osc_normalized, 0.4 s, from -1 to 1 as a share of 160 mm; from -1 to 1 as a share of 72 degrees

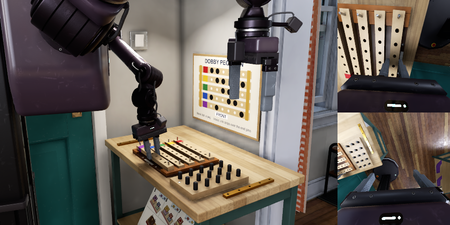R 400 -193 1131, 0 0 -100, 0 -100 0, 110. L 308 263 854, 14 5 -99, -96 -24 -14, 23. Base. Camera 69 -727 1252, 28 93 -24, 96 -29 -1

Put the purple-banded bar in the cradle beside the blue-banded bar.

[-0.001, 0.002, 0.001, 0.000, 0.000, 0.000, -1.00, -0.021, 0.005, -0.017, -0.011, 0.000, 0.001, 0.76, 0.000, 0.000, 0.000]
